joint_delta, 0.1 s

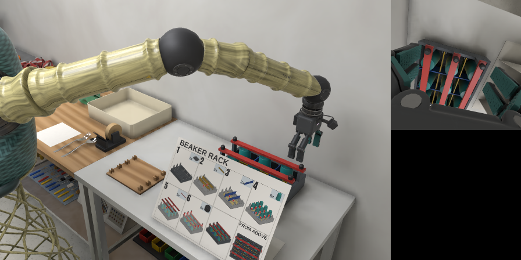R joints 118 37 17 55 -36 -65 -113, 899 -624 235, 1 0 -100, -97 -23 -1, 112. Torso joints 774. Camera -37 -1252 926, 52 69 -50, 80 -59 2

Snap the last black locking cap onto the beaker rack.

R485493511419514441462499
